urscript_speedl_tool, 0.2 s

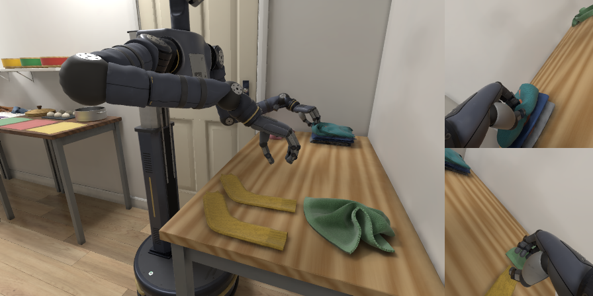R 154 249 637, 17 98 -1, 98 -17 -3, 30, tips 15 24 124, 21 69 125, 4 69 125, -13 70 122, -28 71 109. L 450 302 1196, 44 85 -30, -49 51 71, 0, tips 19 -46 122, 16 -60 126, 4 -53 125, -13 -49 121, -27 -51 109. Base. Camera 1172, -1 32 95, 100 2 0

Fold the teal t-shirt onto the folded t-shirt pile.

speedl(in_tool([0.000, 0.000, 0.000, 0.00, 0.00, 0.00]), a=5) # right
rq_move(175) # right
set_thumb([0.000, 0.000, 0.000]) # right
set_index([0.000, 0.000, 0.000]) # right
set_middle([0.000, 0.000, 0.000]) # right
set_ring([0.000, 0.000, 0.000]) # right
set_little([0.000, 0.000, 0.000]) # right
speedl(in_tool([0.002, 0.008, -0.006, 0.02, -0.05, 0.30]), a=5) # left
rq_move(255) # left
set_thumb([0.000, 0.000, 0.000]) # left
set_index([0.000, 0.000, 0.000]) # left
set_middle([0.000, 0.000, 0.000]) # left
set_ring([0.000, 0.000, 0.000]) # left
set_little([0.000, 0.000, 0.000]) # left
set_base([0.000, 0.000, 0.00])
